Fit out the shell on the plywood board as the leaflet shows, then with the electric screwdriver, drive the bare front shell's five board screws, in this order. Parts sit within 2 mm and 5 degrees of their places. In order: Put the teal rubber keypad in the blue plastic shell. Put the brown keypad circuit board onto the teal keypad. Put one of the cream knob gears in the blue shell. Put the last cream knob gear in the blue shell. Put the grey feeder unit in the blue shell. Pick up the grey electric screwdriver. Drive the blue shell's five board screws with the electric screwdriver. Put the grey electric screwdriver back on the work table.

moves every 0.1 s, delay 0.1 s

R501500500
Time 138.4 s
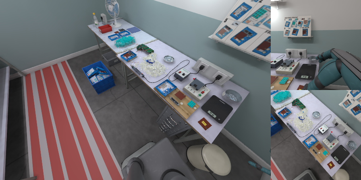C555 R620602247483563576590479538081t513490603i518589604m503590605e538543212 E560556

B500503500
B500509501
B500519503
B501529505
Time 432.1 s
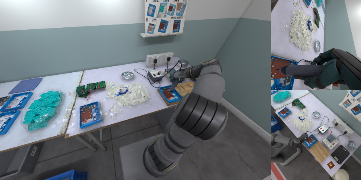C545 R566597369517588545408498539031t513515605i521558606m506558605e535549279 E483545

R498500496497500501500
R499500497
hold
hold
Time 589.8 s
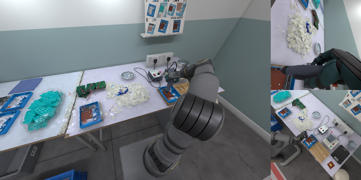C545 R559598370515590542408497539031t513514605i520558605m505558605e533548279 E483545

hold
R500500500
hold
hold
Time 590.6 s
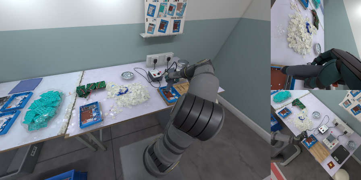C545 R559598370515590542408497539031t513514605i520558605m505558605e533548279 E483545

hold
hold
hold
R499500501
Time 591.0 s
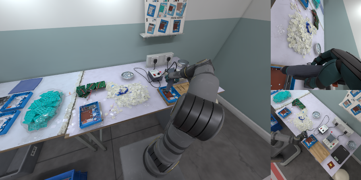C545 R559598370515590542408497539031t513514605i520558605m505558605e533548279 E483545

hold
hold
R500499500
hold
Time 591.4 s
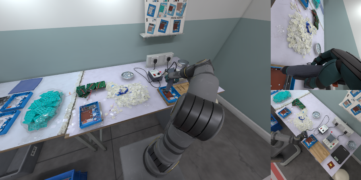C545 R559599370515590542408497539031t513514605i520558605m505558605e533548279 E483545

hold
hold
hold
hold
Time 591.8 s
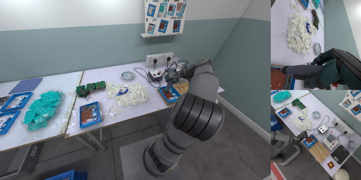C545 R559598370515590542408497539031t513514605i520558605m505558605e533548279 E483545

hold
hold
hold
hold
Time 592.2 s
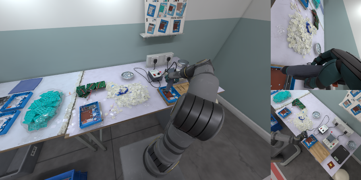C545 R559598370515590542408497539031t513514605i520558605m505558605e533548279 E483545

Rt502516497
hold
hold
R500500500
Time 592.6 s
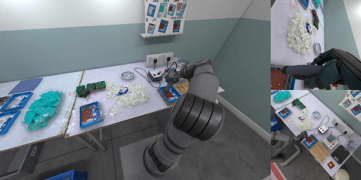C545 R559598370515590542408497539031t513514605i520558605m505558605e533548279 E483545

hold
hold
hold
hold
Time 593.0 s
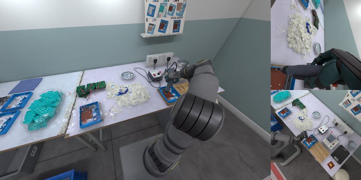C545 R559599370515590542408497539031t514514605i520558605m505558605e533548279 E483545

hold
hold
hold
hold
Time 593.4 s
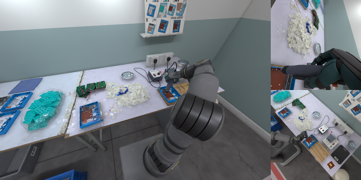C545 R559599370515590542408497539031t514514605i520558605m505558605e533548279 E483545

R501499500
hold
hold
hold
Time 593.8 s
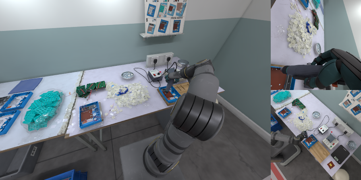C545 R559598370515590542408497539031t514514605i520558605m505558605e533548279 E483545

hold
hold
Rt500516497
hold
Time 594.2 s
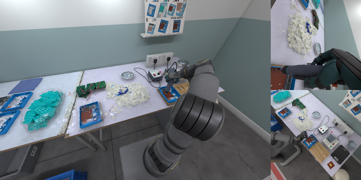C545 R559598370515590542408497539031t514514605i520558605m505558605e533548279 E483545

hold
hold
hold
R500499501
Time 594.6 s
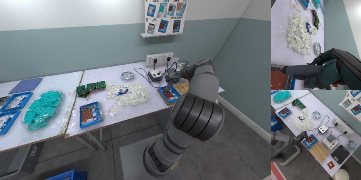C545 R559598370515590542408497539031t513514605i520558605m505558605e533548279 E483545

hold
hold
hold
hold
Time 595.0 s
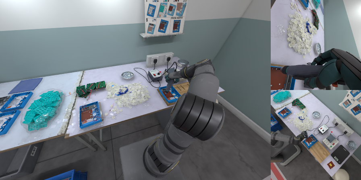C545 R559598370515590542408497539031t513514605i520558605m505558605e533548279 E483545

hold
hold
hold
hold
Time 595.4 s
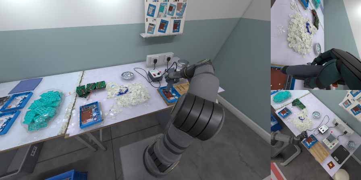C545 R559598370515590542408497539031t513514605i520558605m505558605e533548279 E483545

R500500500
hold
hold
hold
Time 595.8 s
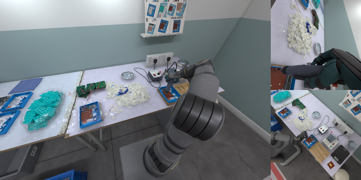C545 R559599370515590542408497539031t513514605i520558605m505558605e533548279 E483545

hold
hold
hold
hold
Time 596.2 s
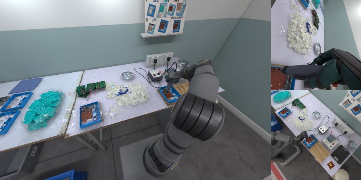C545 R559599370515590542408497539031t513514605i520558605m505558605e533548279 E483545

hold
R499500500
hold
hold
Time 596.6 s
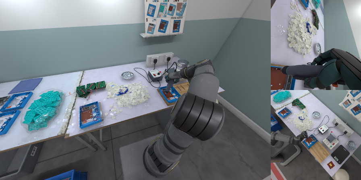C545 R559599370515590542408497539031t513514605i520558605m505558605e533548279 E483545

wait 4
R500499500
hold
hold
hold
R499498500
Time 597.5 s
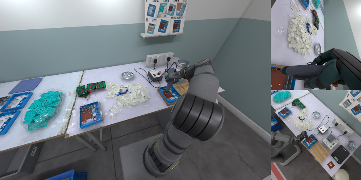C545 R559599370515590542408497539031t512514605i520558605m505558605e533548279 E483545

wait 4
R500499501
hold
hold
R501499501
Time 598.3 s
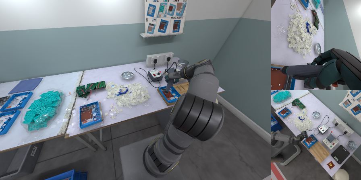C545 R559599370515590542408497539031t513514605i520558605m505558605e533548279 E483545

hold
R501499501
R500499501
hold
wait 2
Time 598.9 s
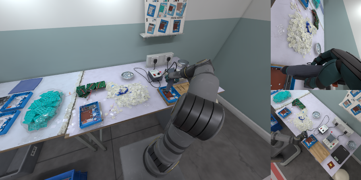C545 R559599370515590542408497539031t513514605i520558605m505558605e533549279 E483545

hold
hold
hold
R499499499
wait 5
R500500500
hold
hold
hold
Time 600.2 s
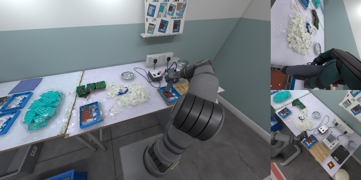C545 R559599370515590542408497539031t513514605i520558605m505558605e533548279 E483545

hold
hold
R500500501
hold
hold
hold
R500501500
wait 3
Rt502514498i499493498
Rt502512499i499494499m500494498
Rt501511499i499495499
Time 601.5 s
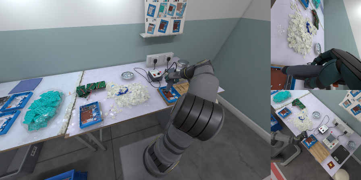C545 R559599370515590542408497539031t513514605i520558605m505558605e533548279 E483545

Rt501510498m500495498
Rt501509499i499496499m500496499
hold
Rt501509499m500497499
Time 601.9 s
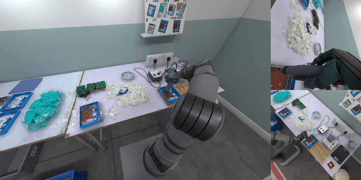C545 R559599370515590542408497540032t513513605i520558605m505558605e533548279 E483545

hold
Rt501508499i499497500
hold
hold
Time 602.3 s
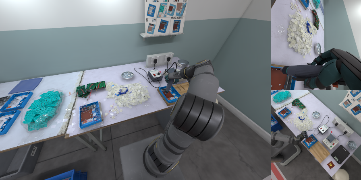C545 R559599370515590542408497539033t513513605i520558605m505559605e533548279 E483545

hold
R500496501t501510499i500496499m500496499
R500490501t501514498i499494498m500495498
R500480501
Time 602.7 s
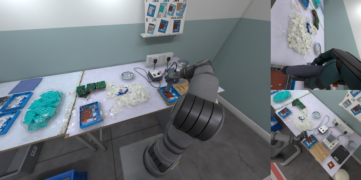C545 R559599370515590542408497539033t513513605i520559606m505559605e533548279 E483545

R499471501m500494498
R496463503
R489462507501500500500
R476468516503500500500
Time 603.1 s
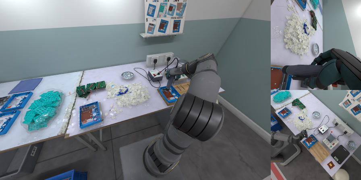C545 R559591370515590542408497539032t513514605i520559605m505559605e533548279 E483545

R462478525504500501500
R451488532505500501500
R446494535506500502500
R444498536506500501500
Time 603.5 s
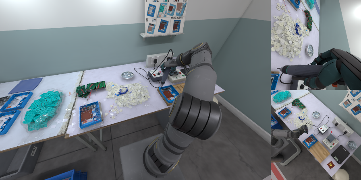C545 R548582377514588545408495539032t513514605i520559605m505559605e532548279 E483545

R443499537506500502500
R443499537506500501500
R443499537506500501500e509504518
R443499536506500501500
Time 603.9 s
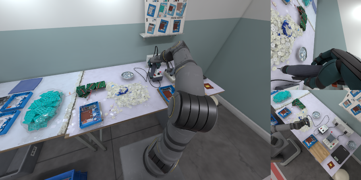C545 R529581390513586550408491539032t513514605i520559605m505559605e532549283 E483545

R444499537506500502500
R443498537507499502500
R444499537507499502500
R447502536506500501500
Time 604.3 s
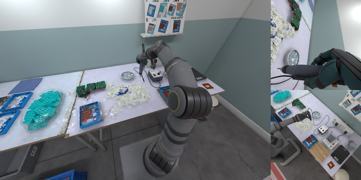C545 R509581403512582555408488538032t513514605i520559605m505559605e535552292 E483545

R453504534505500501500
R463508530t499513498
R472510527501500500500
R479513524
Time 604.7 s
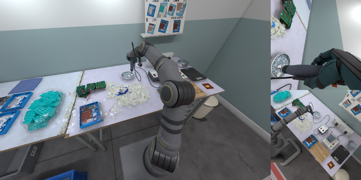C545 R492583415511579560408484537032t513514605i520559605m505559605e533557305 E483545

R481515524499500499500
R483516523498500499500
R484517523
R485517521498500500500
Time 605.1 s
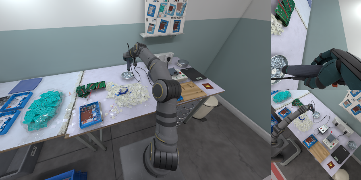C545 R485588424511580559408486537032t513514605i520559605m505559605e528564315 E483545

R487517519499500500500
R490515514
R494512510
R496510507500500500500
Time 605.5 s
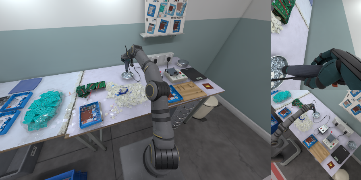C545 R480594431512582557408487538032t513514605i520559605m505559605e523573323 E483545

R498510506
R498512505
R498511504
hold
